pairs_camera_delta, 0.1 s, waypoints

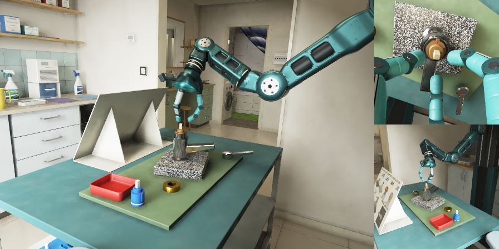R -14 -28 902, -17 94 28, 49 -17 86, 34, tips 0 -25 153, 22 13 152, -22 12 152. Camera 371, 4 -97 -22

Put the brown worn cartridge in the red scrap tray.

position x=-6 y=+8 z=+3 rotation rx=-1.7 ry=+0.8 rz=-3.6 grip=+1 thumb thumb_x=+0 thumb_y=+0 thumb_z=-1 index index_x=+0 index_y=+0 index_z=+0 middle middle_x=+0 middle_y=+0 middle_z=+0
